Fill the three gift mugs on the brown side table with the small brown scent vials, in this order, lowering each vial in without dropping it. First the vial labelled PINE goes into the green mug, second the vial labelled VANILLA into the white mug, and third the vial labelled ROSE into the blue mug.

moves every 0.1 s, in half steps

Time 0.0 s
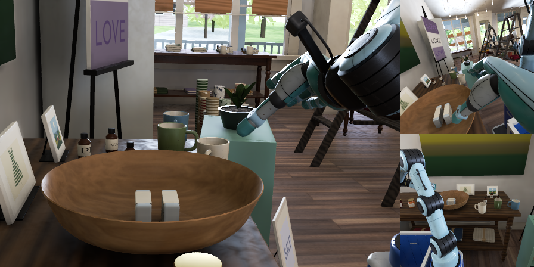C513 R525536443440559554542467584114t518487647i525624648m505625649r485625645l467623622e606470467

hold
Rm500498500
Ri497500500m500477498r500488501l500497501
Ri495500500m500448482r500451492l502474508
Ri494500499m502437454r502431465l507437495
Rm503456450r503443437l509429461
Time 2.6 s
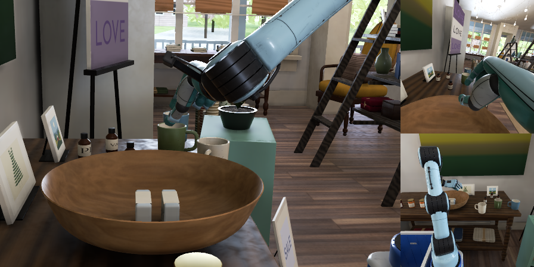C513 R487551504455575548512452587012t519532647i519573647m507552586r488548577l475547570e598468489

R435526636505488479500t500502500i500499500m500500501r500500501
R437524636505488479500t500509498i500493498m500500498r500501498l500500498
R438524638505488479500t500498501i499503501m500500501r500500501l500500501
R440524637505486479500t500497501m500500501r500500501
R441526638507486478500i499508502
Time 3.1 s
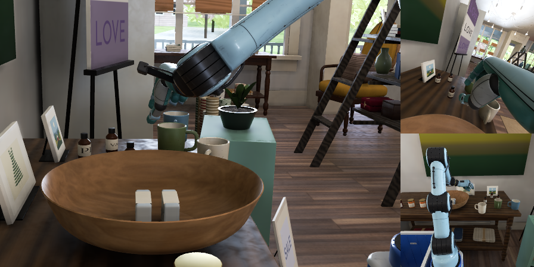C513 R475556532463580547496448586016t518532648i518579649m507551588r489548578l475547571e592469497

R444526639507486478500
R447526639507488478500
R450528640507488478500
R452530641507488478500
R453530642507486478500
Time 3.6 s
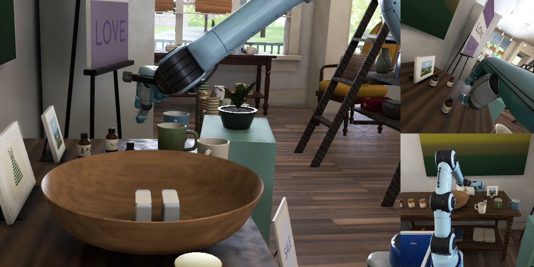C513 R464562560472584548481447582017t518531648i518580649m507552588r488548579l475547571e583472506

R457532637505488479500
R462532627505488479500
R470528602504490485500
R478522575505492489500
R485512546
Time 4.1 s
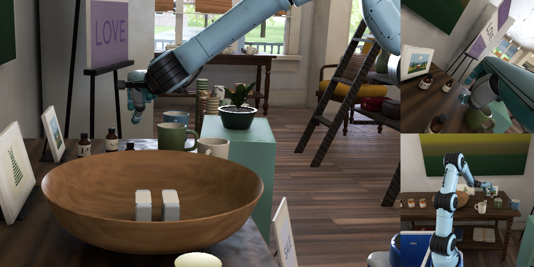C513 R458568582479585548468448579017t518531648i518580649m507552588r488548579l475547571e575477516

R492508524502498496500
R497502509
hold
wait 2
R491500501497500499500
R479500505491500497500
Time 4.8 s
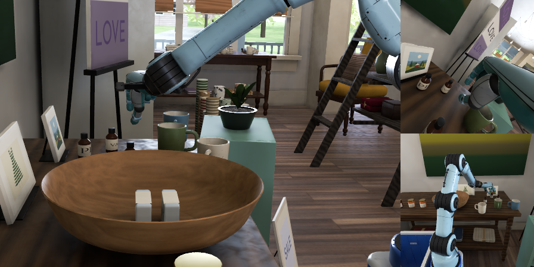C513 R457568584480585548467448579017t518531648i518580649m507552588r488548579l475547571e573478518

R453500510481500493500
R431500513472500490500
R409502515464500486500
R394502518458500485500
R386506521454498482500
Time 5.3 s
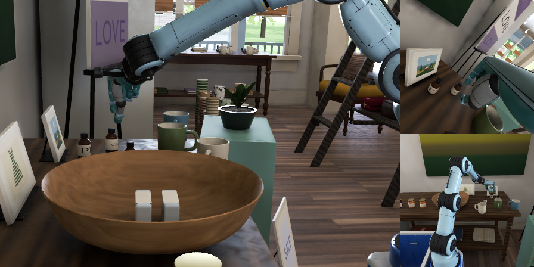C513 R444569585488594531465466587017t518531648i518580649m507552588r488548579l475547571e564483522

R389514522454498482500
R403532517456498484500
R424548513462498487500
R451556509473498492500
R470552506484498494500
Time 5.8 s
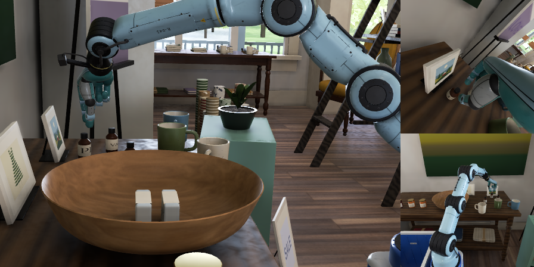C513 R426576587499600503462496592017t518531648i518580649m507552588r488548579l475547571e546501531

R486546504
R494538502497500499500
R500528500
hold
hold
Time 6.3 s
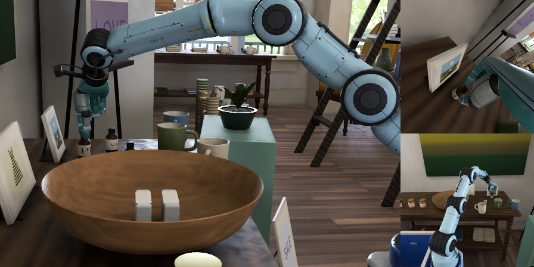C513 R424584588500600500462500592017t518531648i518580649m507552588r488548579l475547571e543505532

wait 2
Rt500501500i500499500
R502500499t500505499i500495499m500500499r500500499l500500499
Rt500501500i500499500m500500501r499500500
Rt500503500i500497500m500500501
Ri500497501
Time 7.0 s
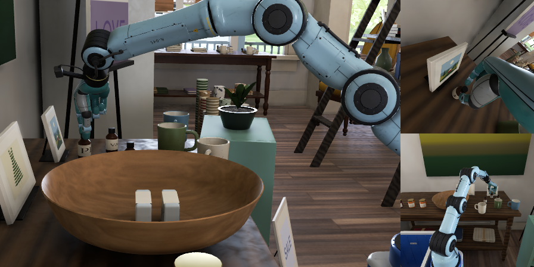C513 R424584588500600500462500592013t518534648i518578649m507551588r488548578l474547571e543504532

R500500500t500503500i500495500l501500500
Rt499503501i500494500r501500500
Rt499503501i500494500
Rt500504500i501494500
Rt500502499i500497499
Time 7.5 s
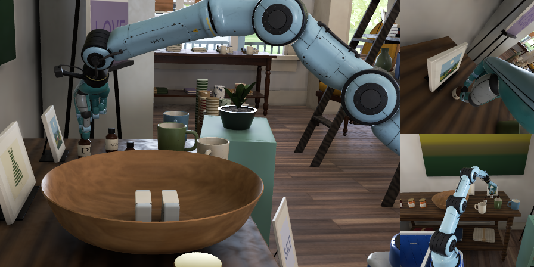C513 R424584588500600500462500592006t518537649i519571650m507551589r489548578l475547571e543504532

Rt501507498i501493498m500500498r500500499
Rt501512497i502489496m500500496r500500496l500500497
Rt501515496i502486495
R500496500m500500496r500500496l501500497
R502486499t501515496m500500496r500500497l501501497
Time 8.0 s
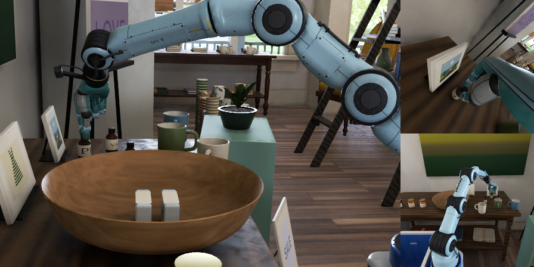C513 R424584588500600500462500592005t518538648i519569649m508552585r489548574l475547567e543504532

R506472501m500500496r499500497l501501497
R522446504t501511497i501491497m500500496r499500497l500501497
R541424511t501507498i501494498m500500496r500501497l500500497
R563404515m500500496l500501498
R580394519t501508498i501492498m500501497
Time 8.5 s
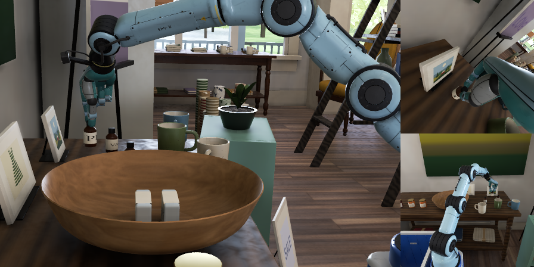C513 R429573589499600500462499592005t518538648i519570649m508552578r489548570l475548563e549498532

R598400521t501507498i501493498m500501499r499502499
R613414525t501508498i501491498
R625442529t501510498i501490497m500500499r499501498l500501499
R634466530t501511497i502488496r500501498
R642488532499500498500t501513497i502487496m500500498l500500499
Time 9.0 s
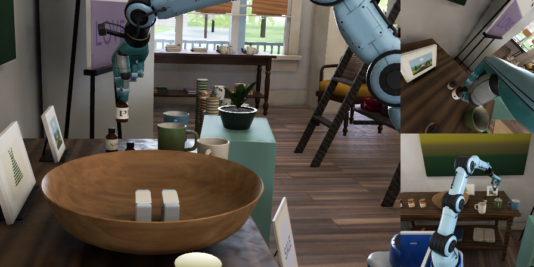C513 R452558594499600500462499592005t518538648i519570650m508553576r488550568l474550562e569481531

R641498530t501514496i502486495l500500499
R635506529t502515495
R622506527
R595504520t502514496
R568504515m500501500r500501499
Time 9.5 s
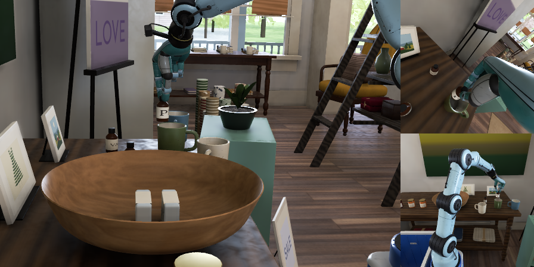C513 R478558600499600500461500592005t518539648i519570650m508553575r488551567l474550561e588471529

R536502507
R518500505
Rt501510497i501490497
Rt501507498i501494498
Rm500499501r500499501l501500501
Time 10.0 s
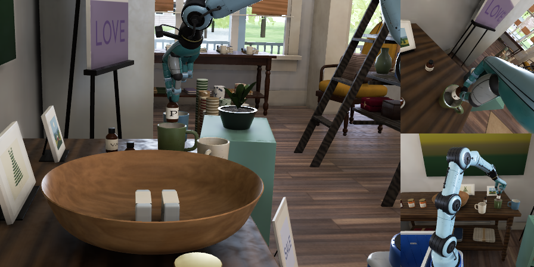C513 R483559601500600500462500592006t518538648i519570650m508554575r488551566l474550561e592470528

Rm500499502r500499502
R500504500i501493498l501499501
R499514498
R499532498
R499556498
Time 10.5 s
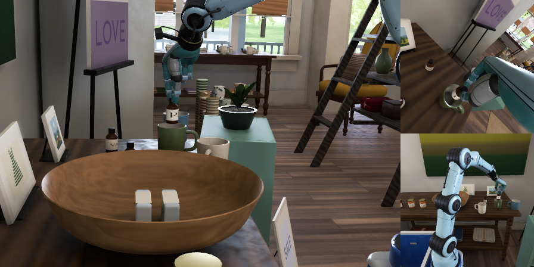C513 R482561601500600500462500592005t518538648i519570650m508553577r488550568l474549562e591470528

R502574499
R502586499
R502580499
R500568500
R500552500
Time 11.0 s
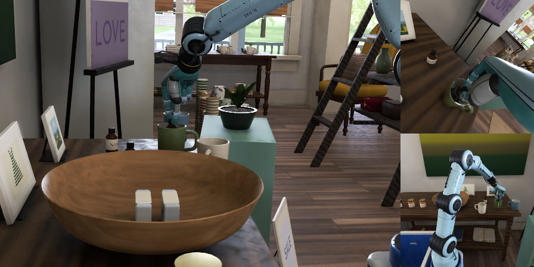C513 R483576601500600500462500592005t518538648i519570650m508553577r488550568l474549562e587473531

R500536500
R500528500
R500522500
R500516500
hold
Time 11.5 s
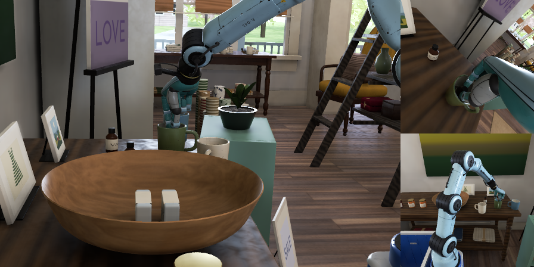C513 R482582601500600500462500592005t518538648i519570650m508553577r488550568l474549562e584474532

hold
hold
R502502499t500503499i500496499
Rt500501500i500500501
Rt500499500i500501500
hold
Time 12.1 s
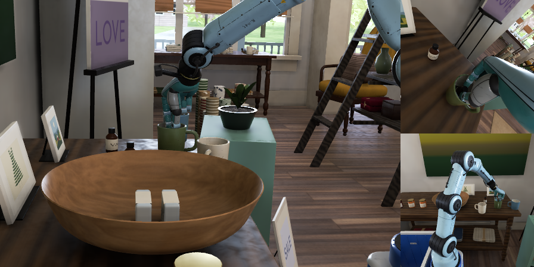C513 R483583601500600500462500592007t518537648i519571650m508553577r488550568l474549562e584474532

Rt500499500i500501499
Rt500499500
Rt500497500i499503500
hold
Rt500496500
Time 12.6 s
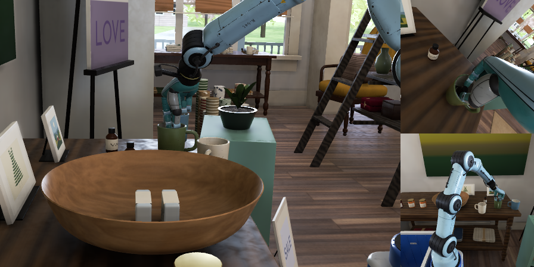C513 R483583601500600500462500592008t518537648i518572649m508553577r488550568l474549562e584474532

Ri499504500
hold
Rt500495501i499505501
Ri499506501
hold
Rt501494501i499506501
Ri499507502
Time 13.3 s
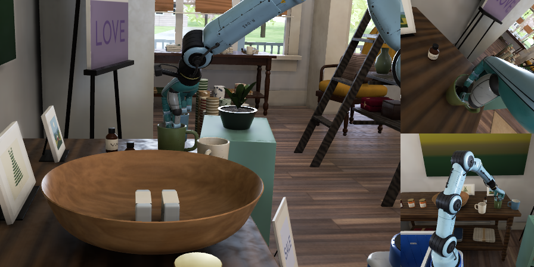C513 R483583601500600500462500592008t518536647i519572649m508553577r488550568l474549562e584474532

R500498500t501491501i499509502
R500490500t501487501i499515501m500498504r500498503l500499504
R500476500t500485501i498517500m500498505r500497504
R500452500506500501500t500484501i498518500m500500503r500498507
R496434498512500504500t499485501i498517501m500500503r500500506l500500502
